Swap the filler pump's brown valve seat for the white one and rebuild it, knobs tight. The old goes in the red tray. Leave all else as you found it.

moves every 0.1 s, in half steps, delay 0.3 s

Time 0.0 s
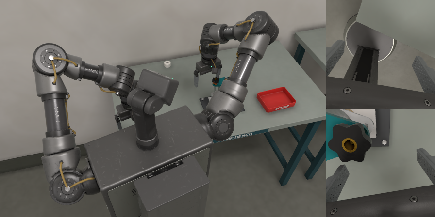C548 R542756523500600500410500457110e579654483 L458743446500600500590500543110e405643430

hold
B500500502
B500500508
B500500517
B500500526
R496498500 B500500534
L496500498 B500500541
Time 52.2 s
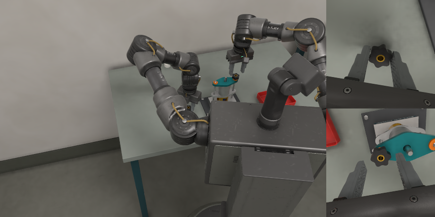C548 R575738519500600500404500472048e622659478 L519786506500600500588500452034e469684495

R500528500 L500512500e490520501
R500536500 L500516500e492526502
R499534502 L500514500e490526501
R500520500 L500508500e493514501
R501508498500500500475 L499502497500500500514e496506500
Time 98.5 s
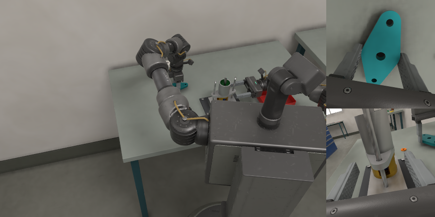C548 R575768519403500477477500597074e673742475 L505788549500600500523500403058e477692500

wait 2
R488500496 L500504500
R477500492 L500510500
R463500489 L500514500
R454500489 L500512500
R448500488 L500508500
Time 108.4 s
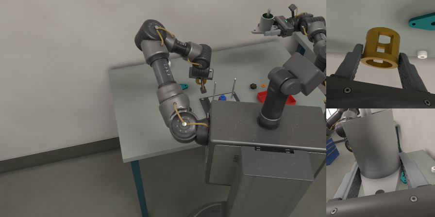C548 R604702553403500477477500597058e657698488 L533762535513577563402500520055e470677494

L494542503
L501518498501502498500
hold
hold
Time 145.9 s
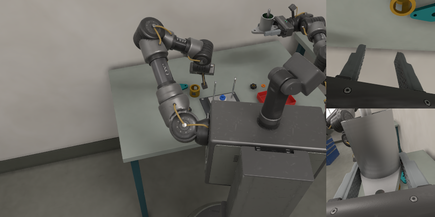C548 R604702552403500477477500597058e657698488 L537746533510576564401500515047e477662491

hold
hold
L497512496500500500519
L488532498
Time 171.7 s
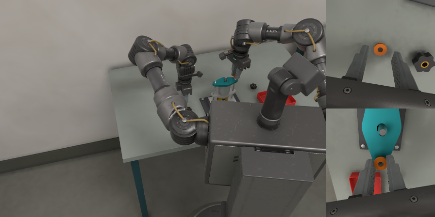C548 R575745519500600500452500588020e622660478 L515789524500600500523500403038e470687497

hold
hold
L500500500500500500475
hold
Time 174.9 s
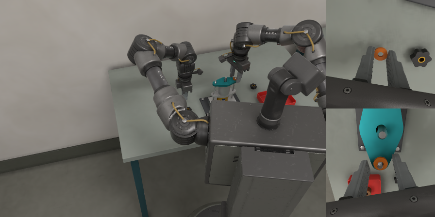C548 R574748519500600500452500588038e622661479 L515783524500600500523500403020e469684496

R502484501 L503484499e502484496
R505470503500502500510 L506466497e501474494
R520462513500506500500 L520434493e507454490
R538472527500510500500 L539406487e517438489
R560510544500516500500 L555390482e532426488
R575550554500520500500 L568386480
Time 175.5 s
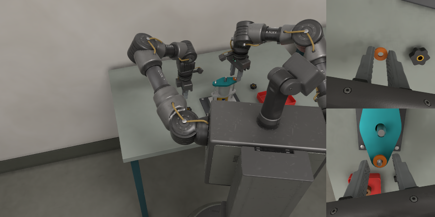C548 R575745519500600500453500588038e622660478 L515780524500600500523500403020e470681495

R581584560500522500500 L581390476
R577600560500520500500 L590400472
R572608557501520498500 L597424468
R569608553503520499500 L597448468e575462500
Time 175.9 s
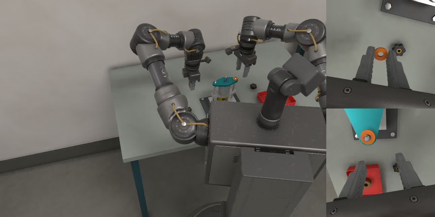C548 R585746527500600500462500592048e626662480 L525760521500600500523500403020e475668493

R564602550503518499500 L577474476e561478501
R558592545502516501500 L552490485e540490501
R541568534500512500500e500572513 L524498493
R524542522501508498500e495554509
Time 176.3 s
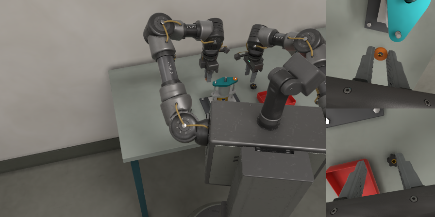C548 R600767539500600500475500597048e631678487 L544743515500600500523500403020e489657492

R510520510e495530504
hold
hold
hold
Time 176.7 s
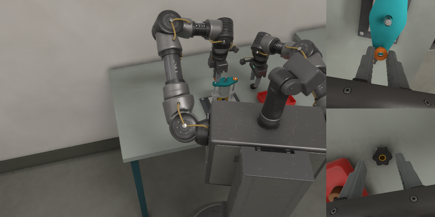C548 R609781546500600499484501599048e632692490 L551742513500600500523500403020e495656492

hold
R498514499 L498506499
R498528499 L498514499
R500536500 L500520500
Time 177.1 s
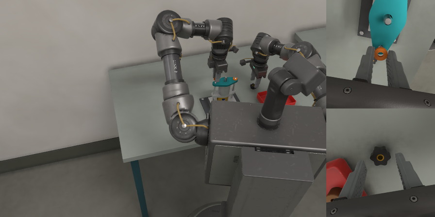C548 R610782546500600500485500599048e631693490 L551742513500600500523500403020e494656492

R501532503 L502522501
R500522500 L502520501
L501516498
R500498500
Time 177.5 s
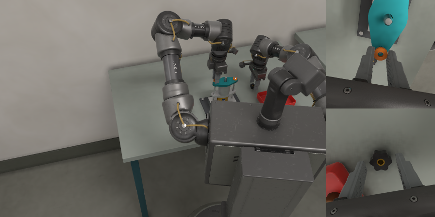C548 R609786546500600500485500599048e631696490 L550744513500600500523500403020e494657493

L498504499
hold
R500500500499500502475 L500502500500498500500
hold
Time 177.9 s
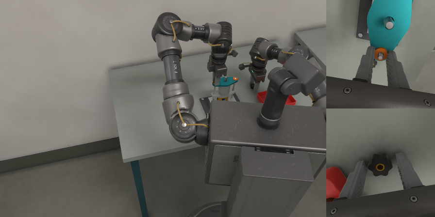C548 R609789546501600500485500599048e630698490 L551747513500600500523500403020e495659494

hold
hold
hold
hold
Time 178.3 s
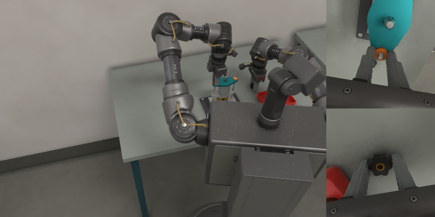C548 R609789546500600500485500599032e631698490 L550748513500600500523500403020e494659494

R500492500
R500478500
R500466500 L500500500
R500462500
R500470500500500500500
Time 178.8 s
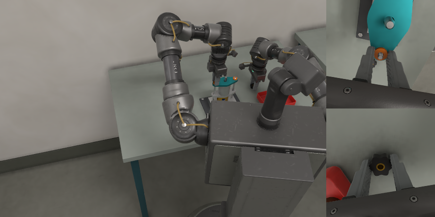C548 R609787546500600500485500599032e631697490 L550748513500600500523500403020e494659494

R500482500
hold
hold
hold
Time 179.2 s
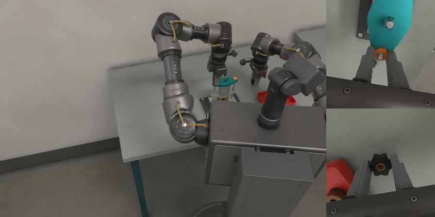C548 R609782547500600500485500599032e631693490 L550748513500600500523500403020e494659494

hold
L500500500500500500517
hold
hold
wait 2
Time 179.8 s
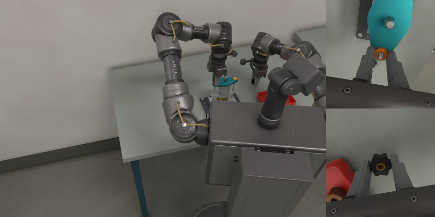C548 R609781546500600500485500599032e632693490 L550748513500600500523500403024e494659494

R498488499
R496470495500496500500 L500498500
R484442487500488500500 L500486500
R472420476500478500500 L496472498500500500510
R457402465500468500500 L485464494501494498500
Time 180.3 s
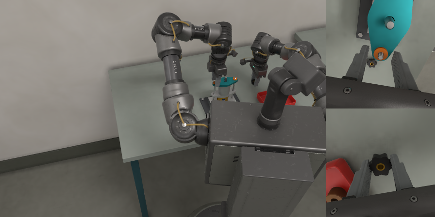C548 R609780546500600500485500599032e632691490 L550748513500600500523500403037e494659494

R448396458500462500500 L469470490500488500500e471472478
R437398452500454500500 L449502488500480500500e457490483
R431402447498448499500 L437542486500474500500e445518497
R423416440498442499500 L429582484500472500500
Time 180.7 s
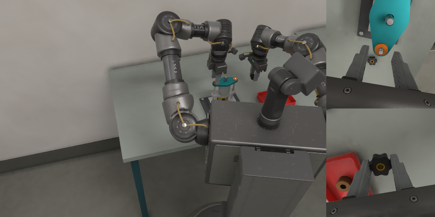C548 R604767542500600500471500596032e632680487 L550743513500600500525500403037e493657493

R416432436498438499500 L426602485500472500500
R419456436500438500500 L429614484500472500500
R430476444499446502500 L435612485500472500500
R448488458499460502500 L440606485500474500500e455572507
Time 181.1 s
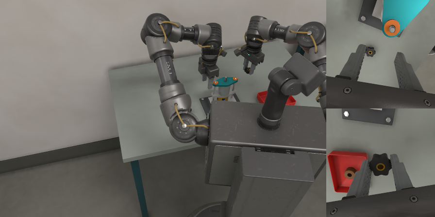C548 R589746530500600500436500577032e626660479 L536752510500600500542500409047e479664492

R469496474497476501500 L449592488500478500500e462560502
R484500487500488500500 L461568492500484500500
R496500495500496500500 L476542494500490500500
L488518496
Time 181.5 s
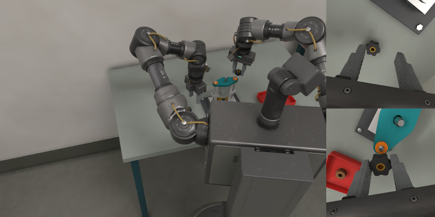C548 R577741521500600500415500552032e622656476 L525772507500600500557500418047e471675494

hold
hold
hold
hold
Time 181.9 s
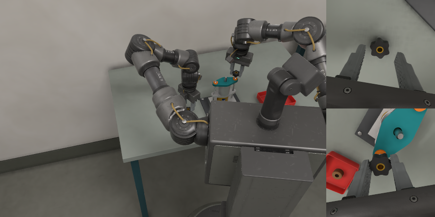C548 R575741519500600500412500548032e620655475 L519782506500600500563500423047e467682494

R500508500
R500514500
R500520500
R500516500500508500500
R500510500500546500500
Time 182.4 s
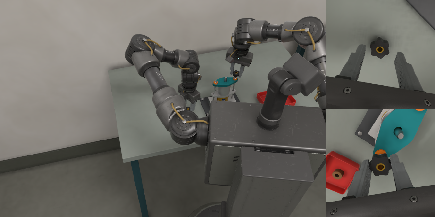C548 R575742519500600500412500548032e621656476 L519782506500600500563500422047e467682494

R499504502502590501500
R499504502502616501500
R499504502502624501500
R499504502502624501500e505510507
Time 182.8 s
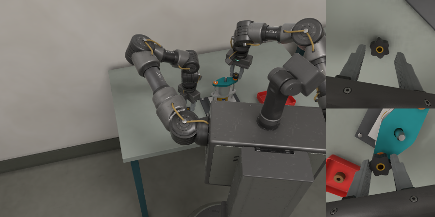C548 R575744519500600500418501557032e621658477 L519782506500600500563500422047e467682494

R499504502500626500500e504502502
R499504502500624500500e502500501
R499504502500624500500e502502501
R499504502502624501500e502502501
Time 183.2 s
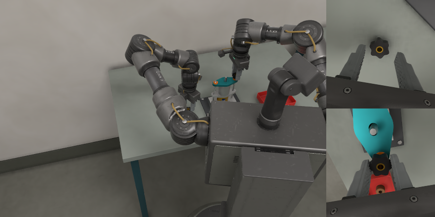C548 R575744519500600500486500599032e622662479 L519782506500600500563500422047e467682494

R499504502500624500500e504504502
R499504502500622500500e502504501
R499504502500622500500e500498500
R499504502500624500500e498500499
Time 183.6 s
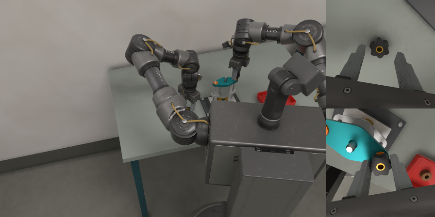C548 R575744519500600500565500576032e622662479 L519782506500600500563500422047e467682494

R499504502500624500500e499502502
R499504502500622500500e499504502
R499504502500624500500e499502502
R499504502500622500500e499504502
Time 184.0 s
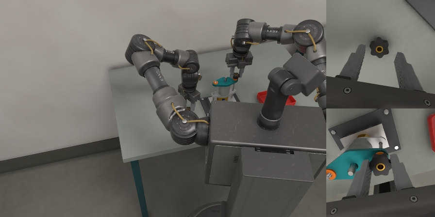C548 R575744519500600500600500502032e622662479 L519782505500600500563500422047e467682494

R499504502500624500500e499504502
R499504502500624500500e497502501
R499504502500626500500e497502501
R499504502500624500500e499504502
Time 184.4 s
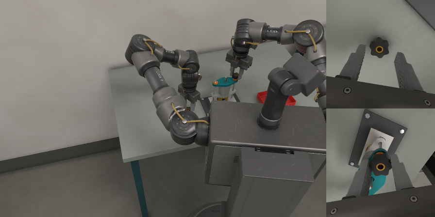C548 R575744519500600500568500427032e623662480 L519782505500600500563500422047e467682494

R499504502500622500500e499502502
R499504502500622500500e498498499
R499504502500622500500e497500501
R499504502500624500500e499504502
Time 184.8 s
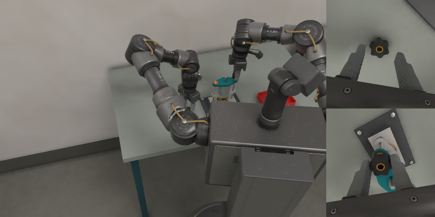C548 R575744519500600500479500402032e622662480 L519782505500600500563500422047e467682494

R499504502499616502500
R499504502499576502500
hold
hold
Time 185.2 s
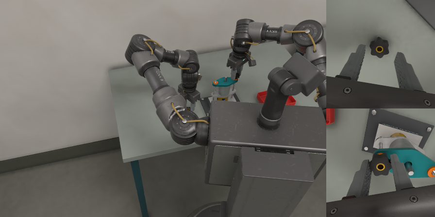C548 R575744519500600500419501442032e622662480 L519782506500600500563500422047e467682494

hold
R499504502499502502514
hold
hold
hold
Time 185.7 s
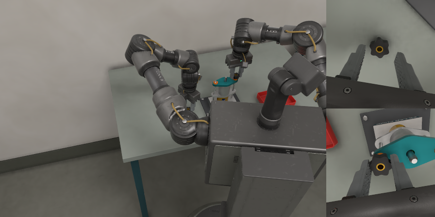C548 R575744519500600500404500472032e623664481 L519782505500600500563500422047e467682494

hold
hold
hold
hold
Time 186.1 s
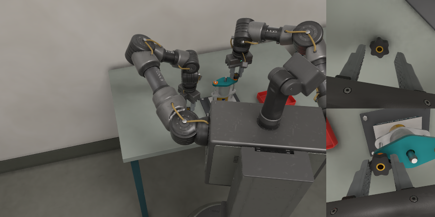C548 R575744519500600500404500472035e623664481 L519782505500600500563500422047e467682494

R499498497500474500500
R498500499500428500500e493480487 L500500500
R500500500500394500500
R502498501500382500500
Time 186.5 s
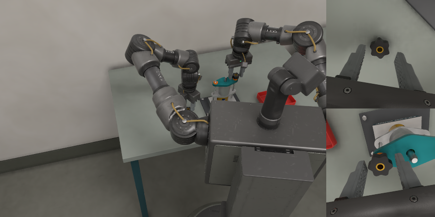C548 R575745519500600500406500467046e623664481 L519782506500600500563500422047e467682494

R500498500502378501500
R501500498502380501500e489470483
R501498498500378500500
R501498498500378500500
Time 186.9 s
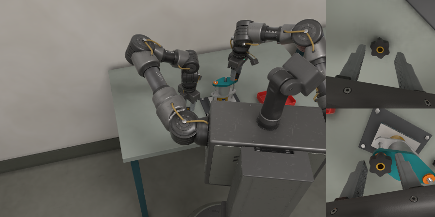C548 R575745519500600500456500410046e621659478 L519782506500600500563500422047e467682494

R500500500500380500500e495490493
R502500501500380500500e498498499
R502500501500378500500e501502503
R500500500500378500500e502502501
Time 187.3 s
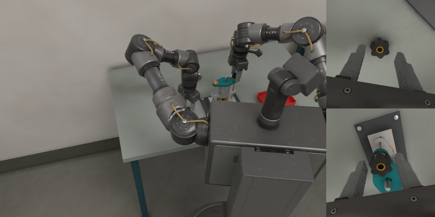C548 R575745519500600500528500404046e619654475 L519782506500600500563500422047e467682494

R498500499500378500500e500500500
R498498499500378500500e501498498
R500498500500378500500e501498498
R500500500500376500500e503500499
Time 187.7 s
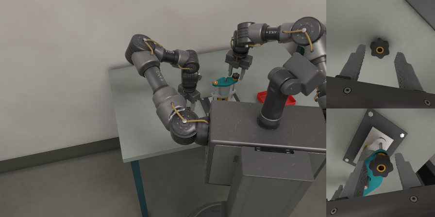C548 R575745519500600500590500457046e619654475 L519782506500600500563500422047e467682494

R500500500500378500500e503500499
R500500500500380500500e503498499
R500500500500376500500e503500499
R500498500500378500500e503500499
